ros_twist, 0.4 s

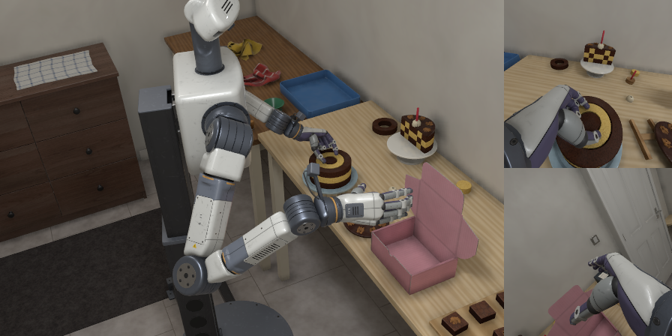R 413 -391 413, 70 66 -28, 71 -67 20, 96, tips 15 -12 123, 21 106 124, 4 106 125, -13 107 122, -28 104 102. L 429 218 97, 39 -56 -73, -82 -58 1, 33, tips 16 -12 124, 15 -77 125, 7 -44 68, -10 -41 60, -22 -40 54. Base. Camera 37 -1410 1271, 6 81 -59, 99 -13 -9

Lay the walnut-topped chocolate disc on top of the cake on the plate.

right_twist: {linear: {x: 0.000, y: 0.000, z: 0.000}, angular: {x: 0.00, y: 0.00, z: 0.00}}
right_gripper: {position: 0.096}
right_thumb: {thumb_x: 0.000, thumb_y: 0.000, thumb_z: 0.000}
right_index: {index_x: 0.000, index_y: 0.000, index_z: 0.000}
right_middle: {middle_x: 0.000, middle_y: 0.000, middle_z: 0.000}
right_ring: {ring_x: 0.000, ring_y: 0.000, ring_z: 0.000}
right_little: {little_x: 0.000, little_y: 0.000, little_z: 0.000}
left_twist: {linear: {x: 0.053, y: 0.024, z: 0.094}, angular: {x: -0.09, y: -0.07, z: -0.24}}
left_gripper: {position: 0.040}
left_thumb: {thumb_x: 0.000, thumb_y: -0.008, thumb_z: 0.000}
left_index: {index_x: 0.000, index_y: 0.000, index_z: 0.000}
left_middle: {middle_x: 0.000, middle_y: 0.000, middle_z: 0.012}
left_ring: {ring_x: 0.000, ring_y: 0.001, ring_z: 0.004}
left_little: {little_x: -0.002, little_y: -0.001, little_z: 0.006}
cmd_vel: {linear: {x: 0.000, y: 0.000}, angular: {z: 0.000}}
